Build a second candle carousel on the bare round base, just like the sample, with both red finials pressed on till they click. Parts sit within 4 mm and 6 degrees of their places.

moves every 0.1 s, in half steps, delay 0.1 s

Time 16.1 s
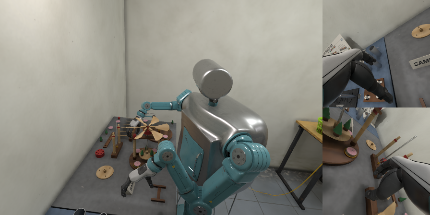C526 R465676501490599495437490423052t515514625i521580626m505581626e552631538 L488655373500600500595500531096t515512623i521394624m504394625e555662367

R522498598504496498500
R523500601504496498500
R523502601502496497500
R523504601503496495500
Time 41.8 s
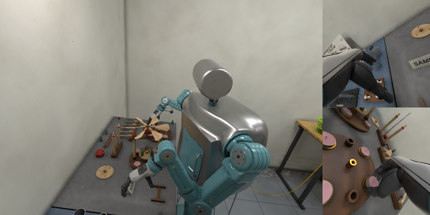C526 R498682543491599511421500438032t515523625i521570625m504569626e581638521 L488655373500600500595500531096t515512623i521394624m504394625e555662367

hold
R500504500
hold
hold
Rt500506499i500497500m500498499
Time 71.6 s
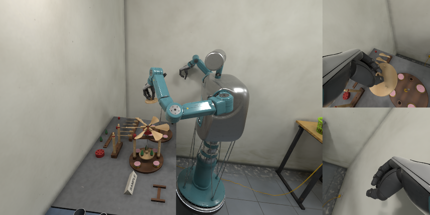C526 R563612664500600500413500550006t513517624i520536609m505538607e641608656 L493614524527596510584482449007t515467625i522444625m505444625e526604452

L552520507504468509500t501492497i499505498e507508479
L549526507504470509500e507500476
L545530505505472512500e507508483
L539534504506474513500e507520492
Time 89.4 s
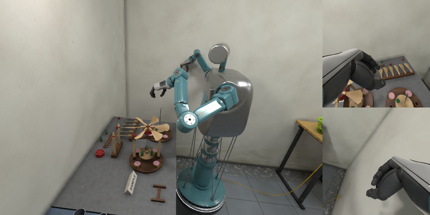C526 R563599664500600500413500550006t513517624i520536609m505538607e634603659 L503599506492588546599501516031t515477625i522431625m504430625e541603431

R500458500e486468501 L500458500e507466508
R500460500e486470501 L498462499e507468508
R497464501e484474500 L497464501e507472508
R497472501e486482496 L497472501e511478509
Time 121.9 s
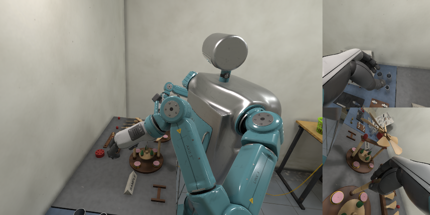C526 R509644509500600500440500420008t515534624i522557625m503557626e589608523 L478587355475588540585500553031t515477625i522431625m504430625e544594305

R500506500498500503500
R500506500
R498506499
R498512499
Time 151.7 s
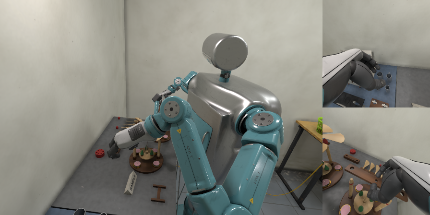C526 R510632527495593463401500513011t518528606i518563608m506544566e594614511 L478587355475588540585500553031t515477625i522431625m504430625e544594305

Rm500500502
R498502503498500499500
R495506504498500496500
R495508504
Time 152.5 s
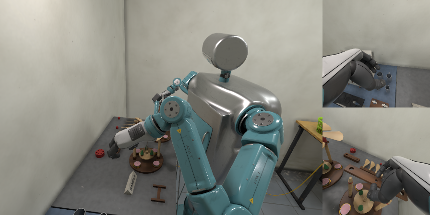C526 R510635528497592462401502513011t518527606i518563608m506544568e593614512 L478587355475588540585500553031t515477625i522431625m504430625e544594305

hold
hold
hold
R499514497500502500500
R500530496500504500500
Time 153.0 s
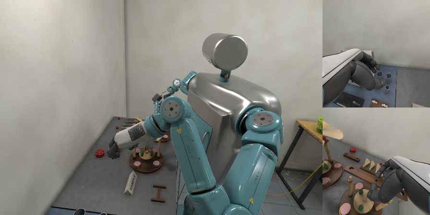C526 R510636528497592462401502513011t518527606i518563608m506544568e593615512 L478587355475588540585500553031t515477625i522431625m504430625e544594305

R501538494500506500500
R501534494
R502520497
R500508500
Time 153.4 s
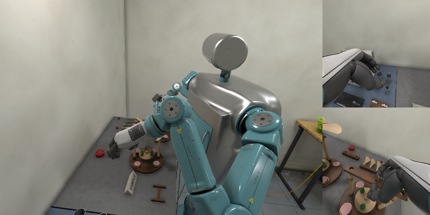C526 R510643527496592462401502516011t518527606i518563608m506544568e594617507 L478587355475588540585500553031t515477625i522431625m504430625e544594305

hold
hold
R500502500500502500500
R500508500
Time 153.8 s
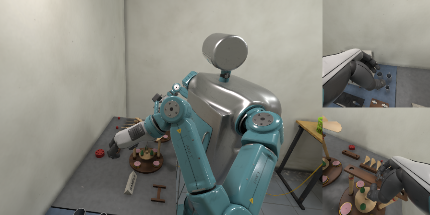C526 R510644527496592462401502516011t518527606i518563608m506544568e594618506 L478587355475588540585500553031t515477625i522431625m504430625e544594305

R500514500
R500516500
R500510500
hold
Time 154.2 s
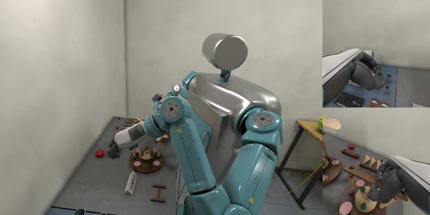C526 R510646527495592462401502517011t518527606i518563608m506544568e594618505 L478587355475588540585500553031t515477625i522431625m504430625e544594305

hold
R502508501
R502516501
R500516500
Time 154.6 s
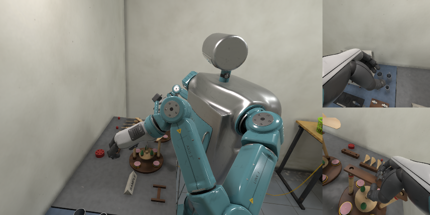C526 R510647527495592462401502517011t518527606i518563608m506544568e594619505 L478587355475588540585500553031t515477625i522431625m504430625e544594305

R500512500
R500508500
hold
hold
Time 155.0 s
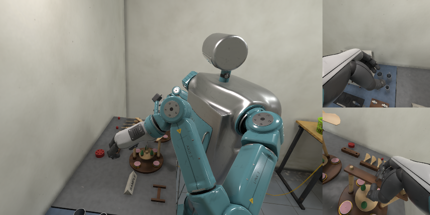C526 R510650527496592462401502517011t518527606i518563608m506544568e594619504 L478587355475588540585500553031t515477625i522431625m504430625e544594305

hold
Ri500498499
Ri500499500
Rt500499500i500501500
Rt500498500i500502500
Rt500497501i500503500
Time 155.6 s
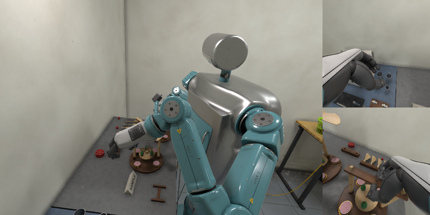C526 R510650527495592462401502517012t518527606i518564608m506544568e594619504 L478587355475588540585500553031t515477625i522431625m504430625e544594305

Rt500496501i500503500
Rt499495500i499507500m500500502
Rt499498499i499506499m500500504
Rt499499500m500500505
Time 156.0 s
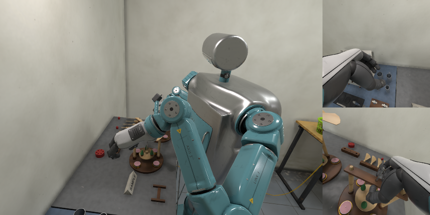C526 R510650527496592462401502517020t517522606i518570608m506544569e594619504 L478587355475588540585500553031t515477625i522431625m504430625e544594305

hold
Rm500500502
Rm500500501
hold
Rm500500501
hold
R500488500
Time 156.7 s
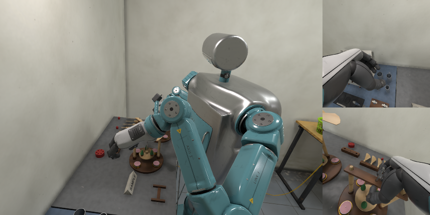C526 R510650527495592462401502517022t516521607i517572607m506544574e594619504 L478587355475588540585500553031t515477625i522431625m504430625e544594305

R501466498e500496507
R500448500
R500442500
R500454500
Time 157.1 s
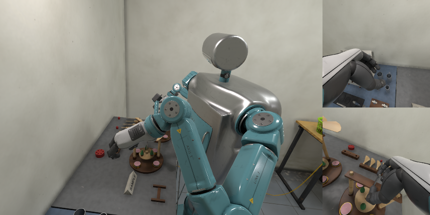C526 R510641527495592462401502517022t516521607i517572607m506544574e594617507 L478587355475588540585500553031t515477625i522431625m504430625e544594305

R500478500
R500494500
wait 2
Rt500500501i499501503
Rt501495508i499508510m499501511
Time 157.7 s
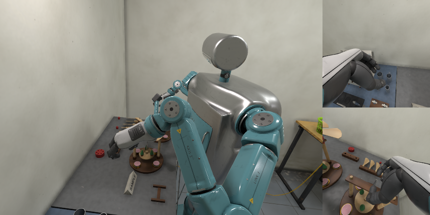C526 R510638527495592462401502517022t516521607i517572608m506544574e594616509 L478587355475588540585500553031t515477625i522431625m504430625e544594305

Rt503484516i501520517m498510532
Rt500473515i503526513m498538546
Rt500473507i504520505m499559536
Rt497484500i504509500m500543516
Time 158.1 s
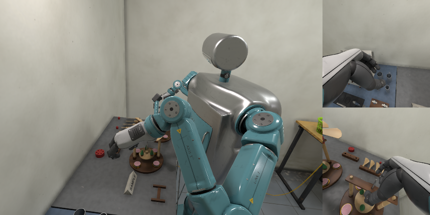C526 R510638527496592462401502517055t518505623i517594625m504556609e594616509 L478587355475588540585500553031t515477625i522431625m504430625e544594305

Rt498493499i502505499m500524501
Rm500511499
Rm500507500
hold
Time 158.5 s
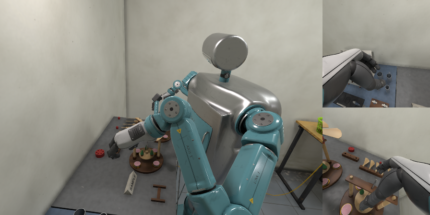C526 R510638527495592462401502517096t516488623i521605624m504603625e594616509 L478587355475588540585500553031t515477625i522431625m504430625e544594305

hold
R490496478500492500500t500505501i500491501m500493500
R476492454503482499500t500510501i500485501m500488500
R459492435504472498500t500513501i500486501m500488500
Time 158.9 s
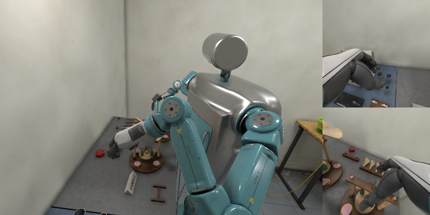C526 R509637525496592462401502514096t516489624i521603625m504604625e594616509 L478587355475588540585500553031t515477625i522431625m504430625e544594305

R444496424504466498500t499513500i500488500m500488500
R432500422503466499500t499512500i500489500m500488500
R425504427504466500500t500512500i500489500m500488500
R419510433504468500500t500512500i500489500m500488500e405514545
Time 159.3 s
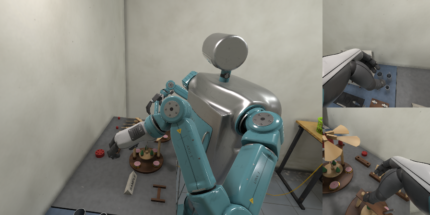C526 R499637510506593465400503492065t515506624i521584626m504588625e584618517 L478587355475588540585500553031t515477625i522431625m504430625e544594305

R413516439506470501500t500511500i500489500m500488500e396512540
R408520447506472501500t500510500i500494500m500489500e393506533
R410520455507474504500t500508500i500496500m500495500
R421520464504478505500t500503500m500497500
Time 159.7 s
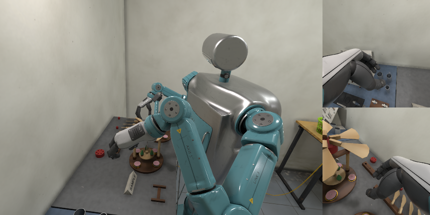C526 R478640496515595473406505467035t515521625i521571626m504571625e557619527 L478587355475588540585500553031t515477625i522431625m504430625e544594305

R439518474505484503500i500497500
R464510486t501507498i500494498m500496499
R489502496501498503500t500501500i501500500m500499500
hold
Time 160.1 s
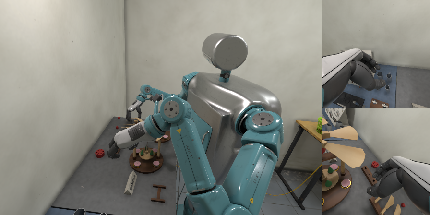C526 R468643491516596477410505458029t515524624i521567625m504569625e547619529 L478587355475588540585500553031t515477625i522431625m504430625e544594305

Ri500503501
Rm500501500 B500499500
B498494500
B494486500
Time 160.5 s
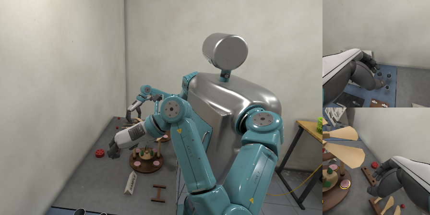C526 R468643491515596477410504458030t515524625i521569626m504569625e548619529 L478587355475588540585500553031t515477625i522431625m504430625e544594305

B489476500
B485466500
B482457500
B480451500
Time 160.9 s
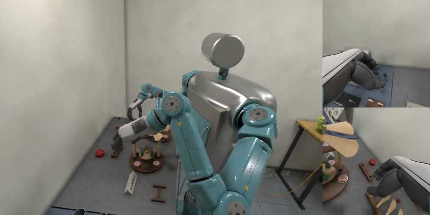C526 R469643504515596477410504458030t515524625i521569626m504569625e549619545 L480587368475588540585500553031t515477625i522431625m504430625e546594322

B477446500
B476442500
B475441500
B475441500
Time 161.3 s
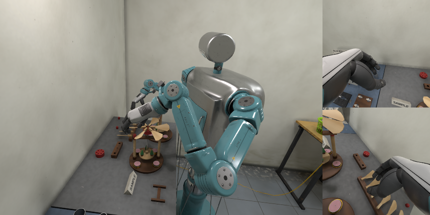C526 R471643528515596477410504458030t515524625i521569626m504569625e551619565 L482587391475588540585500553031t515477625i522431625m504430625e547594342

B476443500
B478447500
B480453500
B483459500
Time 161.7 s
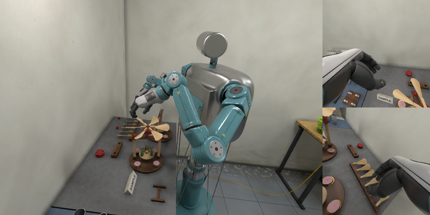C526 R473643556515596477410504458030t515524625i521569626m504569625e553619593 L484587420475588540585500553031t515477625i522431625m504430625e550594370

B486467500
R499500497 B490476500
B494486500
hold
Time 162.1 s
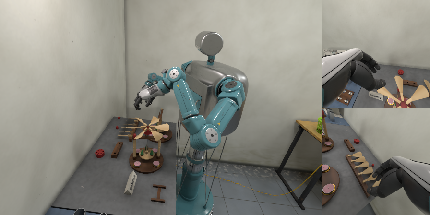C526 R475643574515596477410504458030t515524625i521569626m504569625e555619611 L485586437475588540585500553031t515477625i522431625m504430625e551594388

hold
hold
hold
hold
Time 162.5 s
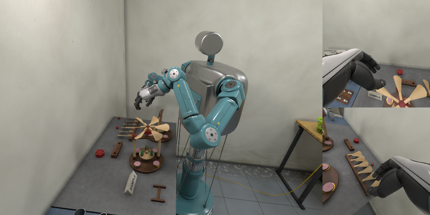C526 R475643573515596477410504458030t515524625i521569626m504569625e555619611 L485587437475588540585500553031t515477625i522431625m504430625e551594387

hold
hold
hold
hold
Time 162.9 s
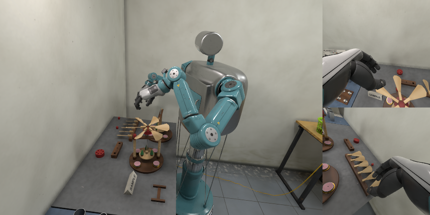C526 R475643573515596477410504458030t515524625i521569626m504569625e555619611 L485587437475588540585500553031t515477625i522431625m504430625e551594388

R478510490502494501500
R456522477505488503500
R433532464509484505500
R422540455508480507500
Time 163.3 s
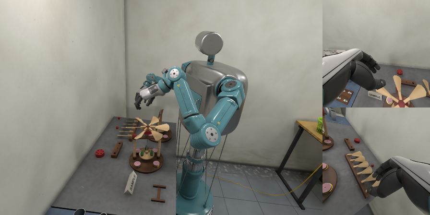C526 R470646571515597479411504454030t515524625i521569626m504569625e550619611 L486587437475588540585500553031t515477625i522431625m504430625e551594388

R417546452508478509500
R418550450508478509500
R420554447508478509500e424514443
R423556445507476511500e429514434
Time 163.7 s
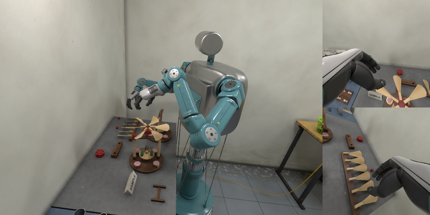C526 R453655562513598488420503441030t515524625i521569626m504569625e532619604 L485587437475588540585500553031t515477625i522431625m504430625e551594388

R426560444507476511500
R430562446507476511500
R433566443506478513500
R440566445506478513500
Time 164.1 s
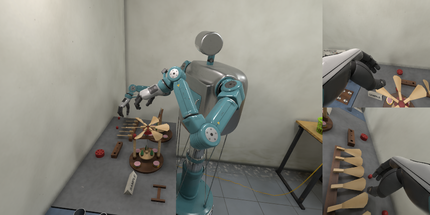C526 R437668551508600495431502428030t515524625i521569626m504569625e517621590 L485587437475588540585500553031t515477625i522431625m504430625e551594388

R450560451506480510500
R463546460504484509500
R481526477
R493510492
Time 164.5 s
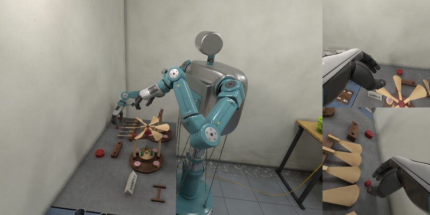C526 R426681541502600500442501418030t515524625i521569626m504569625e505618574 L485587437475588540585500553031t515477625i522431625m504430625e551594388

R499502497501500503500
R501500498
hold
R500502500
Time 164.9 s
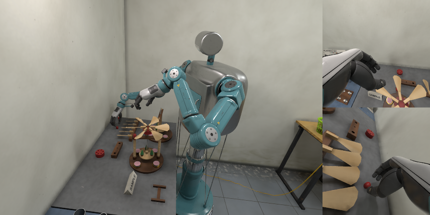C526 R425682539500600500443500418030t515524625i521569626m504569625e504617573 L485587437475588540585500553031t515477625i522431625m504430625e551594388

R500516500
R499530497
R501536498
R500534500
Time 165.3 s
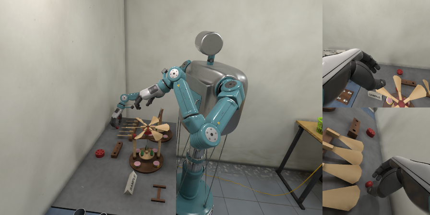C526 R425685539500600500443500418030t515524625i521569626m504569625e504617571 L485587437475588540585500553031t515477625i522431625m504430625e551594388

R500522500
hold
hold
hold
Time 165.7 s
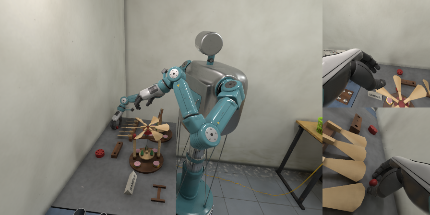C526 R425690539500600500443500418030t515524625i521569626m504569625e502616568 L485587437475588540585500553031t515477625i522431625m504430625e551594388

Rt500506500i500494500m500495500
hold
Rt500506500i500494500m500495500
Rt500505500i500494500m500495500
Rt500504500i500494500m500495500
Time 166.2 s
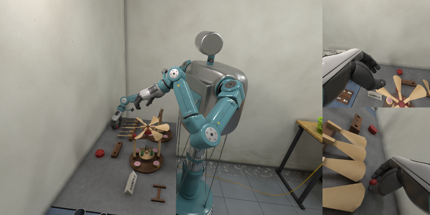C526 R425690539500600500443500418019t515530625i521563626m504564625e502616568 L485587437475588540585500553031t515477625i522431625m504430625e551594388

Rt500500499i500498500m500495500
Rt500500499i500499499m500495500
Rm500495500
Rt500504499i500496499m500500499
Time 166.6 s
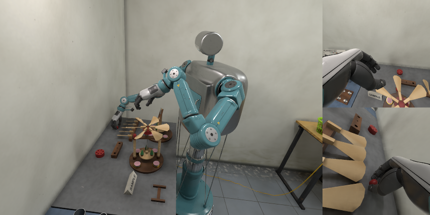C526 R425690539500600500443500418015t515530624i521561626m504559626e502616568 L485587437475588540585500553031t515477625i522431625m504430625e551594388

Rt500506499i500495499m500501499
R500488500500498500500
R501468498500494500500m500499500
R512446495502486501500t501504499
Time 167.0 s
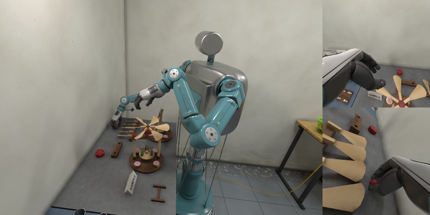C526 R425689539500600500443500418013t515531624i521559626m504559625e502617569 L485587437475588540585500553031t515477625i522431625m504430625e551594388

R531430490501478503500
R553426484501472503500
R570434478500472500500
R579444474500474500500
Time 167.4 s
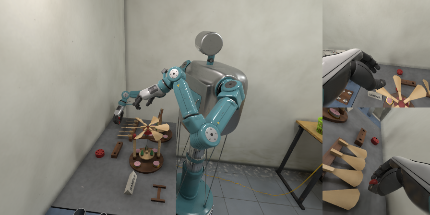C526 R431675537497600501456500410013t515531624i521559626m504559625e508619578 L485587437475588540585500553031t515477625i522431625m504430625e551594388

R586454471498474499500
R589458470498476499500
R590458468497476498500
R588456467498476496500
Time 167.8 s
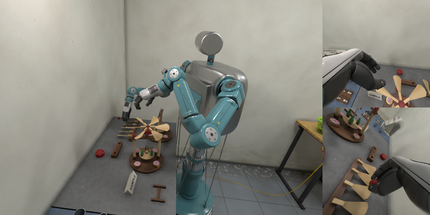C526 R449664532496600501473500404013t515531624i521559626m504559625e517622587 L485587437475588540585500553031t515477625i522431625m504430625e551594388

R584452465499476497500
R580448465499478497500
R577444461500476496500
R576440460500476496500
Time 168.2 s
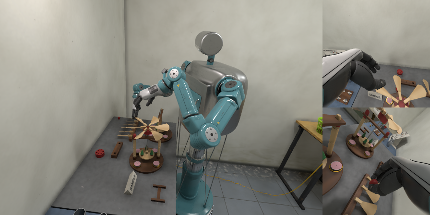C526 R469653524497600500492499400013t515531624i521559626m504559625e521622592 L485587437475588540585500553031t515477625i522431625m504430625e551594388

R571438460502476497500
R573440461502474497500
R577448461502472497500
R584464465500468496500e492508474
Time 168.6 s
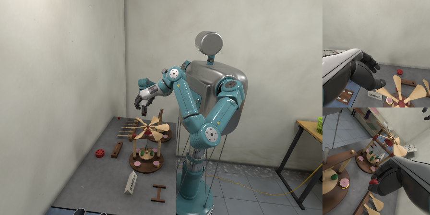C526 R483641516499600501508501400013t515531624i521559626m504559625e519622590 L485587437475588540585500553031t515477625i522431625m504430625e551594388

R591482469499466497500
R586500478498468499500
R572512486498474499500
R548512493498482499500
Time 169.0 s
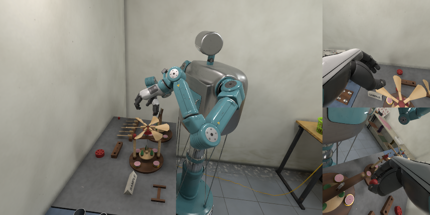C526 R502637510499600501531501405013t515531624i521559626m504559625e519623587 L485587437475588540585500553031t515477625i522431625m504430625e551594388

R523508497
R504502500
hold
hold
